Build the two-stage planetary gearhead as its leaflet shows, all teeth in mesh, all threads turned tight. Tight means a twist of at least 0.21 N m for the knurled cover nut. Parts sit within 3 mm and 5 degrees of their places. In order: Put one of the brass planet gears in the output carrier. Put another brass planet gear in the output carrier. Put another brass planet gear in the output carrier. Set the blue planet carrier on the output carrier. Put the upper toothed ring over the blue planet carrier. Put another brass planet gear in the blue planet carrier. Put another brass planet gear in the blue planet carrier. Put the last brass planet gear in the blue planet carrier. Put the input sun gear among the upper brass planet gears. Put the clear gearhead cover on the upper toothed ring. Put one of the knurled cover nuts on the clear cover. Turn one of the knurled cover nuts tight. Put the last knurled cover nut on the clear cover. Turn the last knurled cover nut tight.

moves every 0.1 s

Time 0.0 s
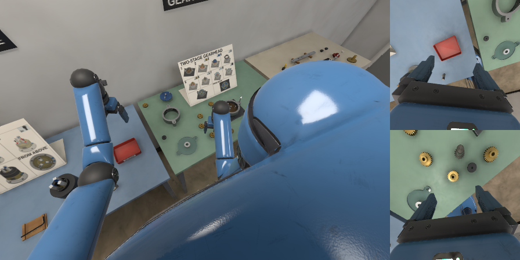C558 R526687362499600509600502492094e530650280 L407641351499600505600501496094e428611276 E460558

R500500500500500500497
R498501503500506501500
R494503509501516502486
R491505514503526503500
R489505517504534504487
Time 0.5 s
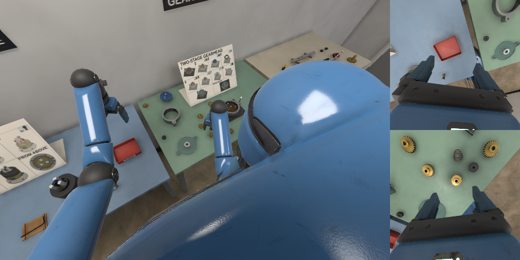C558 R523689366498599512595505469080e530650282 L407641351499600505600501496094e428611276 E460558

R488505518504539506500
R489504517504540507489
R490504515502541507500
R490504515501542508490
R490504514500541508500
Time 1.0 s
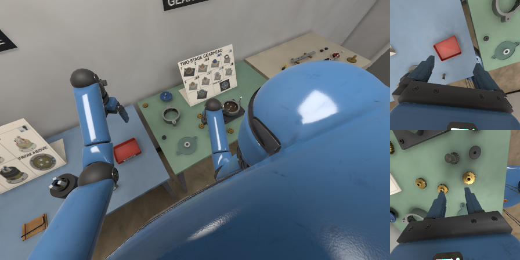C558 R517691375498598518546517413046e529649287 L407641351499600505600501496094e428611276 E460558

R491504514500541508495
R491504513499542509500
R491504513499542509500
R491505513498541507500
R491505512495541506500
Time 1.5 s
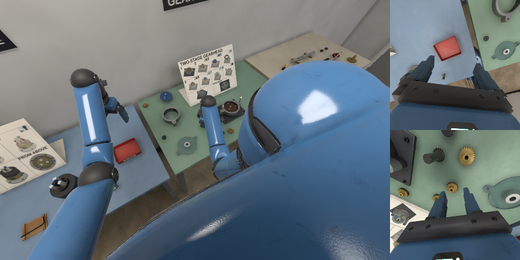C558 R512695384498599517460515409041e527647294 L407641351499600505600501496094e428611276 E460558

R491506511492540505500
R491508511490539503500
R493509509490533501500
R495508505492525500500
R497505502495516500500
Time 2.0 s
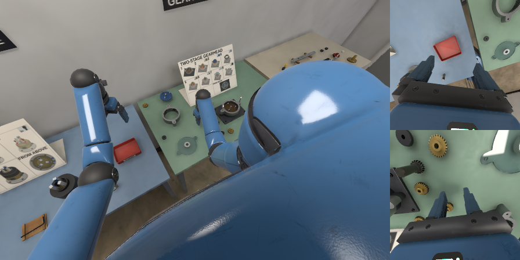C558 R508699388500600501415501447041e524643308 L407641351499600505600501496094e428611276 E460558

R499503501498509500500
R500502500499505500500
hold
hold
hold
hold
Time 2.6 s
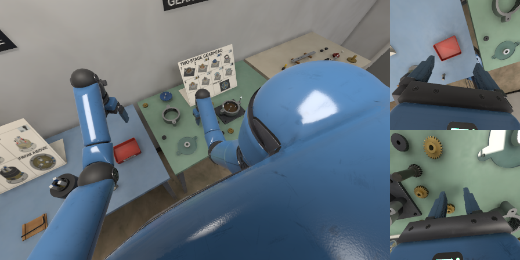C558 R508700388500600500412500453041e523642310 L407641351499600505600501496094e428611276 E460558

hold
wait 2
R500499502501500501500
R499498513505503502500
R499496526508507502500
R499493537506512501500
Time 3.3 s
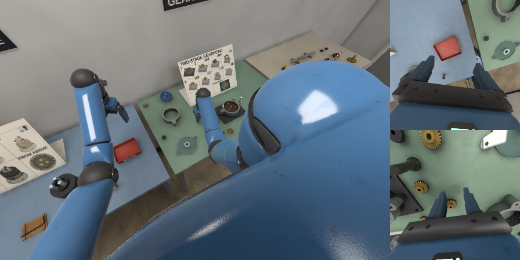C558 R508699394498600506409501457041e523641312 L407641351499600505600501496094e428611277 E460558

R498493542502516501500
R498498533497513500500
R500504519493508499500 L500500500
R501505508494505499500
R500503503
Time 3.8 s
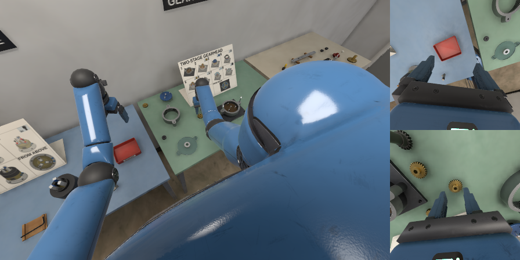C558 R507699408500600500403500477041e521629330 L407641351499600505600501496094e428611276 E460558

R500501500
R500500499500500500500
hold
hold
hold
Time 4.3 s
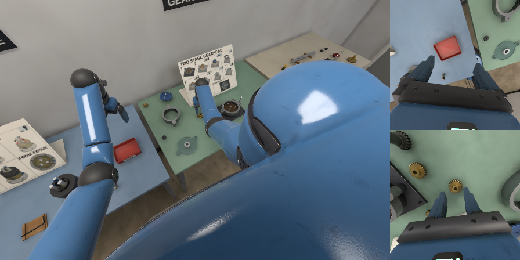C558 R507700409500600500403500477041e521629331 L407641351499600505600501496094e428611277 E460558

hold
hold
hold
hold
R500500499500500500484
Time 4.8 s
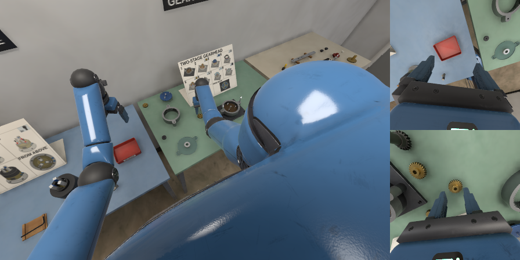C558 R507700409500600500403500477041e521629331 L407641351499600505600501496094e428611276 E460558

R500502500500498500500
R499504500500496500500
R498505500500495500500
R498505500500494500500
R499504500
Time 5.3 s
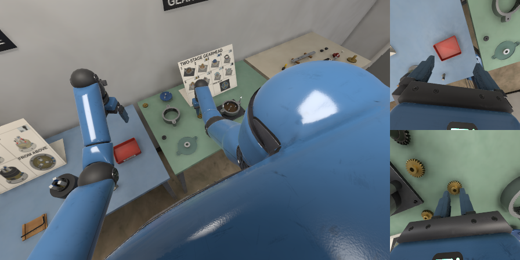C558 R506702409500600500405500469025e520628331 L407641351499600505600501496094e428611276 E460558

R500505500
R500505500
R500505500
R500505500
R500505500
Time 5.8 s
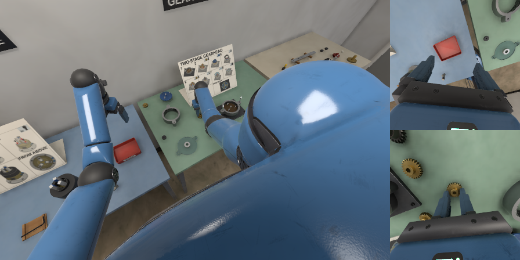C558 R506706409500600500405500469025e520627332 L407641351499600505600501496094e428611276 E460558

R500505500
R500505500
R500505499
R500506499
R500509499
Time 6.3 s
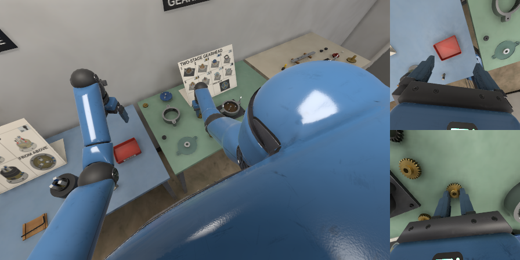C558 R506707410500600500405500469025e520626334 L407641351499600505600501496094e428611277 E460558

R500501501
R500501500
hold
hold
hold
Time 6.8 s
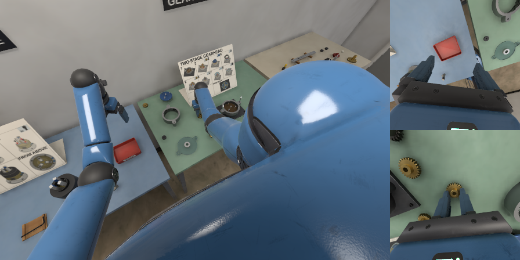C558 R506707409500600500405500469025e520626333 L407641351499600505600501496094e428611276 E460558

hold
hold
R501501498500499500503
R501501497500499500484
hold
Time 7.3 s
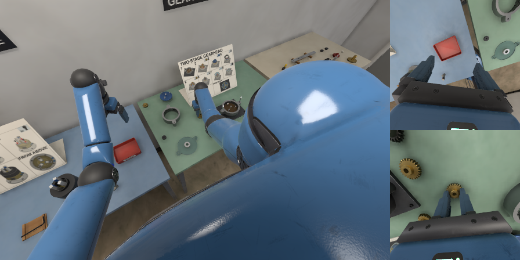C558 R506707409500600500405500468025e520627332 L407641351499600505600501496094e428611276 E460558

hold
hold
hold
hold
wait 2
R501497500
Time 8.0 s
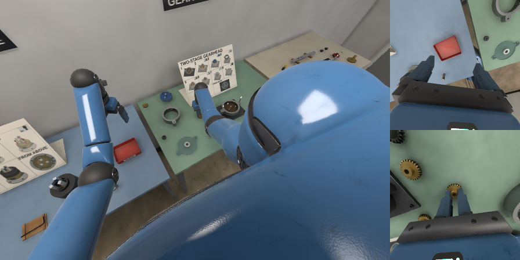C558 R506707408500600500405500468017e520627332 L407641351499600505600501496094e428611277 E460558

R501493502501501501500
R505487511505504502500
R511484520511507502500
R518482524519511504500
R525479523524514505500
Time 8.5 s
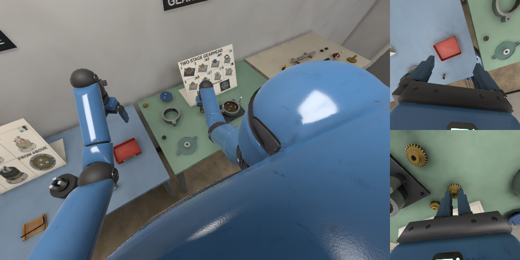C558 R513699417496598521402501481017e524632327 L407641351499600504600501496094e428611276 E460558

R535477519520518505500
R541477515512520505500
R544479510506521505500
R546481506501522505500
R547485501495522504500
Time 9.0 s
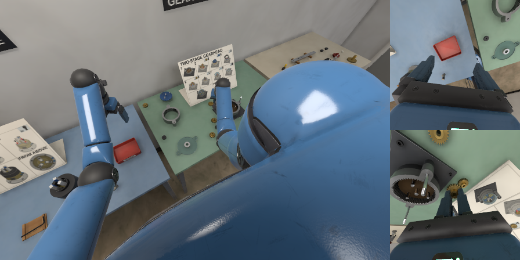C558 R536688423500593537402492521017e532636321 L407641351499600505600501496094e428611276 E460558

R546489496490521504500
R541495488482518504500
R534500483477515504500
R523504483480511503500
R514507484486507502500
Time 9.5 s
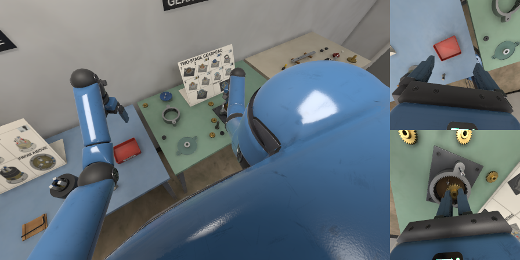C558 R554688416500600504413498549017e540626334 L407641351499600505600501496094e428611276 E460558

R507507488493504501500
R503504493497502500500
R501502496499501500500
hold
hold
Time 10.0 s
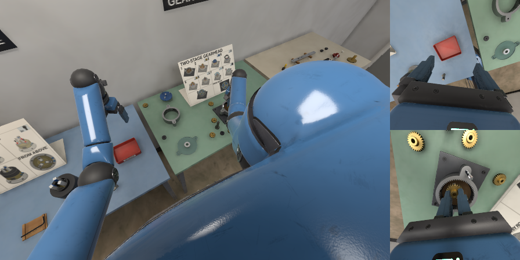C558 R556690413500600500415500552017e542625335 L407641351499600505600501496094e428611276 E460558

hold
hold
hold
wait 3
R500500499500502500500
R500503498500505500500
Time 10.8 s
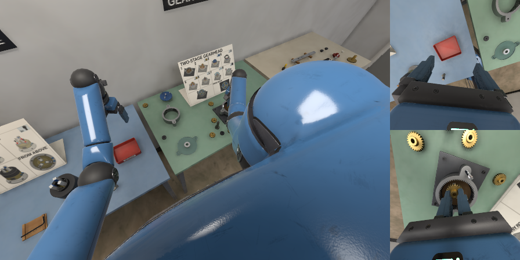C558 R556690413500600500415500553017e542625335 L407641351499600505600501496094e428611276 E460558

R499504498500508500500
R499504498500509500500
R499504498500507500500
R500505499
R500505500
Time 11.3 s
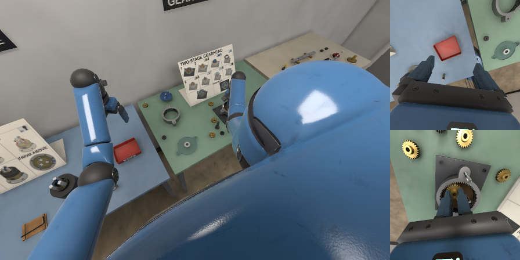C558 R555692412500600500422500563017e542626334 L407641351499600505600501496094e428611276 E460558

R500503500500498500500
R499501500500494500500
R499501500500492500500
R500502500500492500500
R500502499500492500500
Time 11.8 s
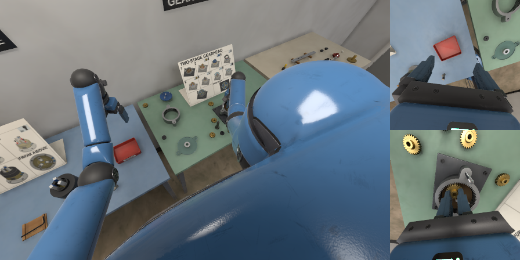C558 R555693413500600500417500556017e542625335 L407641351499600505600501496094e428611276 E460558

R500502499500492500500
R500500499500492500500
R500499499500492500500
R501500499500499500500
R502501498500507500500
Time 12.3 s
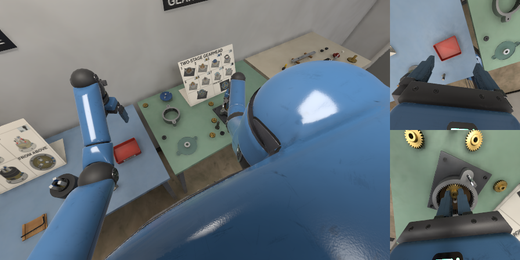C558 R555694413500600500411500546017e542625334 L407641351499600505600501496094e428611276 E460558

R501502498500508500500
R501504499
R501505499
R500504499499501499500
R500504499500502499500
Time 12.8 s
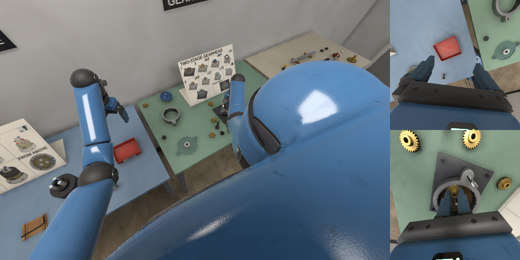C558 R555697413500600500415500552017e542625335 L407641351499600505600501496094e428611276 E460558

R500504499
hold
hold
hold
R500501499500500500510
R500501499500500500505
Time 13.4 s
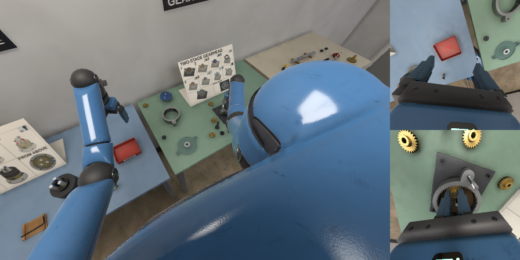C558 R555697413500600500415500553017e541625335 L407641351499600505600501496094e428611276 E460558

hold
hold
hold
hold
hold
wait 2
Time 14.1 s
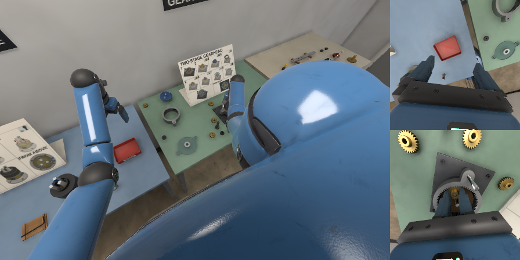C558 R555697413500600500415500553022e541625335 L407641351499600505600501496094e428611276 E460558

R501494500
R502488500501500500500
R506483497507502499500
R512482490513504498500
R522483477512506498500
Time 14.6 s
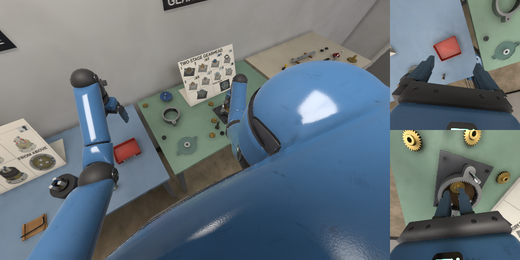C558 R558691410502599510417496555022e541632326 L407641351499600504600501496094e428611276 E460558

R530485466508508498500
R533491464508509498500
R531498468509508497500
R523503478510505496500
R513505489510503496500
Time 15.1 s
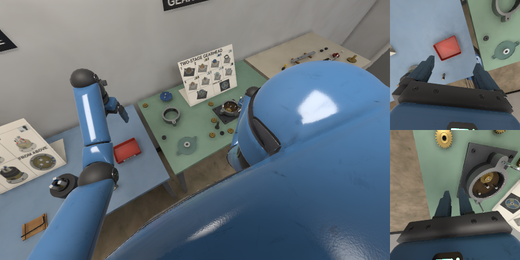C558 R573688395509596527425489565022e541644304 L407641351499600505600501496094e428611277 E460558

R506505495507502497500
R503504498504501499500
R501503499
hold
hold
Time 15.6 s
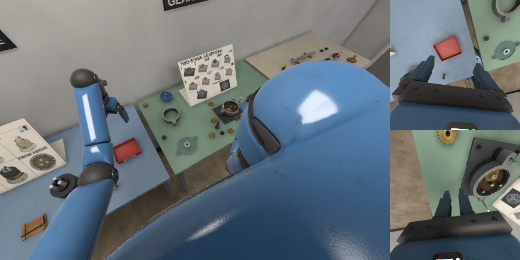C558 R575689393512593534425486565022e540646299 L407641351499600505600501496094e428611276 E460558

hold
hold
B503496494
B508491486
B511488482
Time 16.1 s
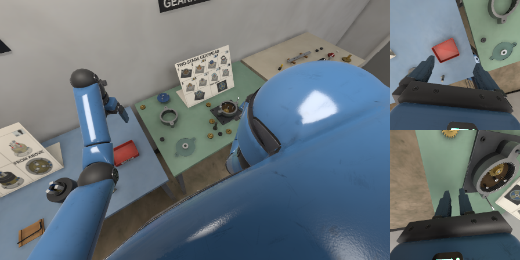C558 R575689394512593534425486565022e540646300 L407641352499600505600501496094e428611277 E460558

B508491487
hold
R500498498 B500499499
R499494493501500499500 B501499498
B501499497
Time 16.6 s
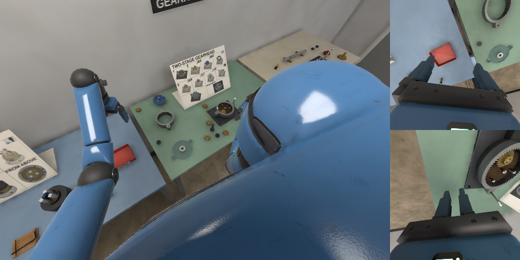C558 R575689393512593534425486565022e540646300 L407641351499600505600501496094e428611277 E460558

B502498496
B503497495
B504495494
B504495493
R500499500 B505495492
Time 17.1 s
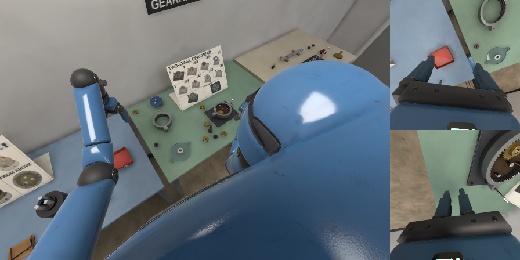C558 R575690392512593534425486565022e540646298 L407642351499600504600501496094e428611275 E460558

B505495491
B505494491
B506493490
B506493489
B506493488
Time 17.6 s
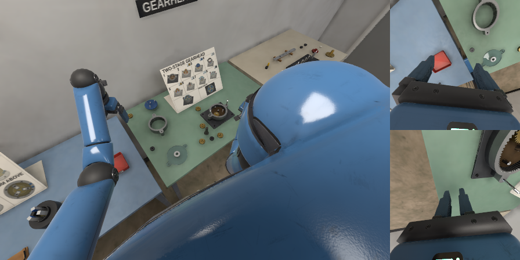C558 R575689393512593534425486565022e540646299 L407641351499600505600501496094e428611276 E460558

B507492488
B507492488
B507492489
B507492488
B507492488
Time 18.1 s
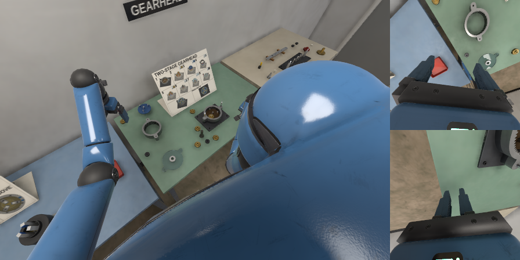C558 R575689393512593534425486565022e540646299 L407641351499600505600501496094e428611276 E460558

B507492488
B507492488
B507492488
B506493489
B506493489
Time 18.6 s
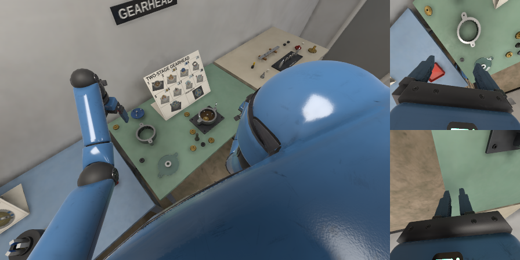C558 R575690393512593534425486565022e540646298 L407641351499600504600501496094e427611275 E460558

B506493489
B506493490
B505494491
B505495492
B505495492
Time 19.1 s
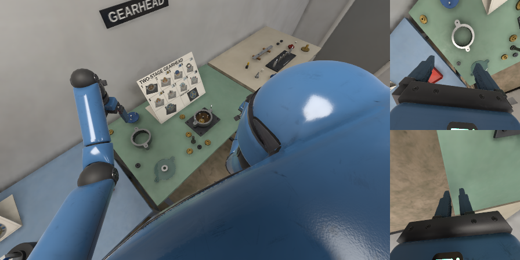C558 R575690393512593534425486565022e540646298 L407641351499600505600502496094e427611275 E460558

B504496493
B503496494
B502497495
B502497496
hold
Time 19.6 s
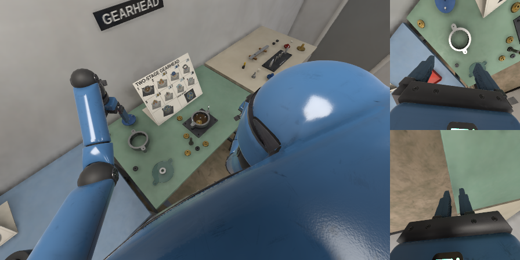C558 R575689393512593534425486565022e540646299 L407641351499600505600501496094e428611276 E460558

B501499499
hold
hold
hold
hold
hold
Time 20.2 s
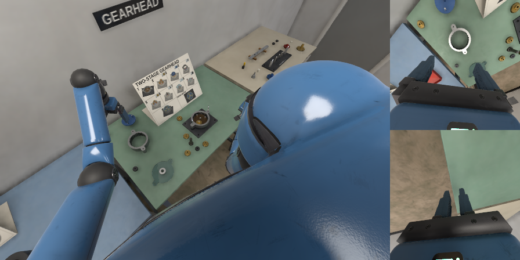C558 R575689393512593534425486565022e540646299 L407641351499600505600501496094e428611276 E460558

hold
hold
hold
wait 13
B499497498
B498491494
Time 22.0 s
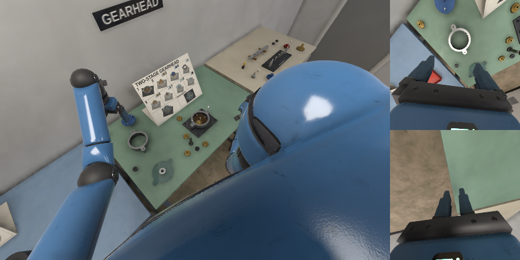C558 R575689393512593534425486565022e541646299 L407641351499600505600501496094e428611277 E460558

B497485490
B496479486
B495474481
B494469478
B493465475
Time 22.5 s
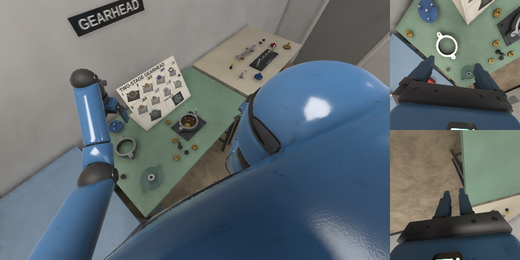C558 R575689393512593534425486565022e540646299 L407641351499600505600501496094e428611276 E460558

B492460473
B491457470
B491455468
B490453467
B490452467
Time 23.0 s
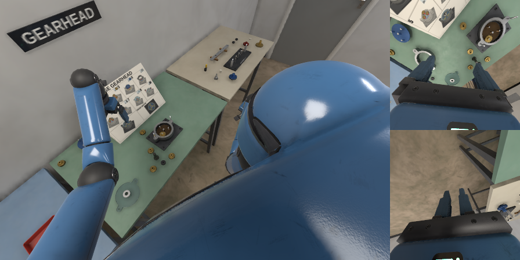C558 R575689393512593534425486565022e544646300 L407641351499600505600501496094e431611279 E460558

B490452466
B490453466
B490454467
B490456469
B491459471
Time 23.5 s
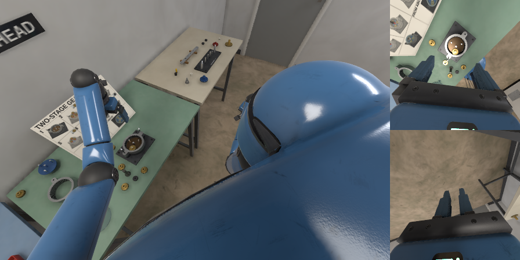C558 R575690393512593534425486565022e540646299 L407641351499600504600502496094e428611276 E460558

B492462474
B494466476
B495471480
B495476483
B496482487
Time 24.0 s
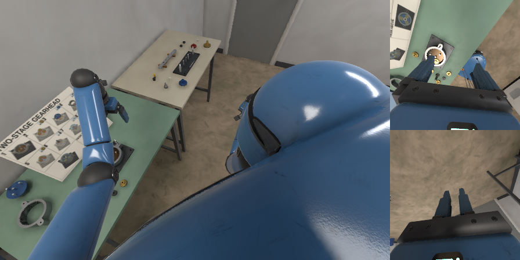C558 R575690393512593534425486565022e540646298 L407641351499600504600502496094e427611276 E460558

B498488491
B499494496
B501500497
B505505494
B511509489
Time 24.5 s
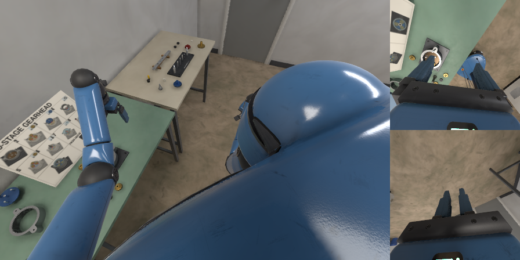C558 R575690393512593534425486565022e539646299 L407641351498600505600502496094e427611277 E460558

B516513483
B520518478
B524521473
B528523469
B530525466
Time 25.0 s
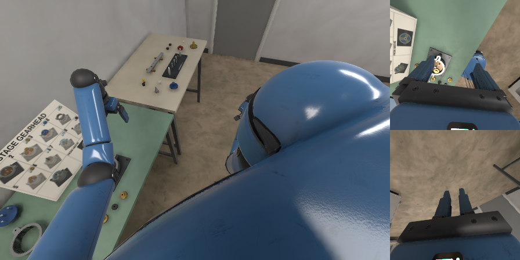C558 R575689393512593534425486565022e540646299 L407641351499600505600502496094e428611276 E460558

B532528463
B534529461
B535529461
B534528462
B533528463
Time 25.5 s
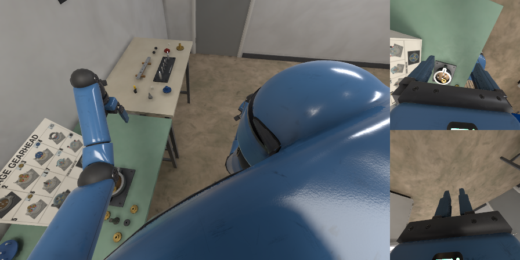C558 R575689393512593534425486565022e541646299 L407641351499600505600501496094e428611277 E460558

B531526465
B528524468
B525521472
B521518477
B516514482
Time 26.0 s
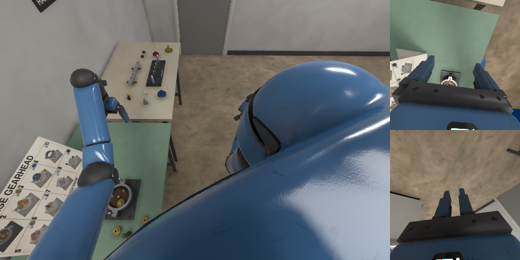C558 R575689393512593534425486565022e540646299 L407641351499600505600501496094e427611277 E460558

B511510487
B506505492
hold
hold
hold
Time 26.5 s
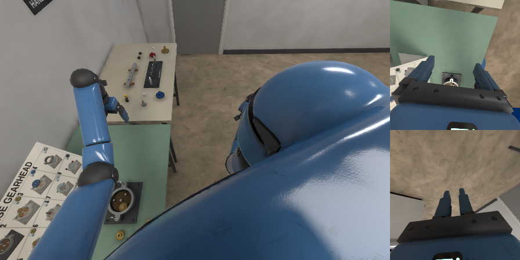C558 R575689393512593534425486565022e540646299 L407641351499600505600501496094e428611276 E460558

hold
hold
hold
hold
hold
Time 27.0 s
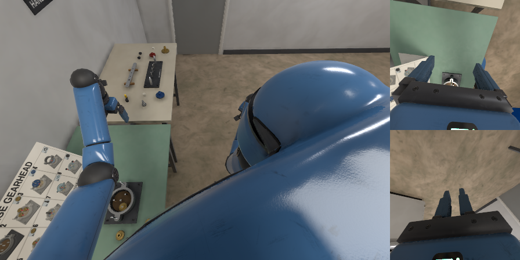C558 R575689393512593534425486565022e541646299 L407641351499600505600501496094e428611276 E460558

hold
E501500
E512500
E534500
E563499
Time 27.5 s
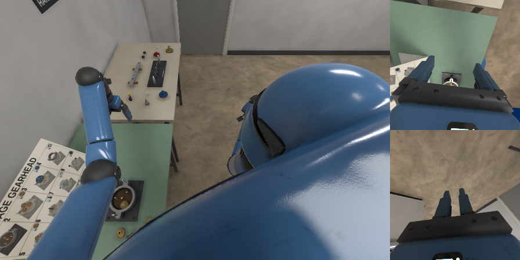C558 R579689391513593533427486567022e542646298 L410641354499600505600501493094e429611278 E462558

E593499
E620499
E641499
E655498
E661498
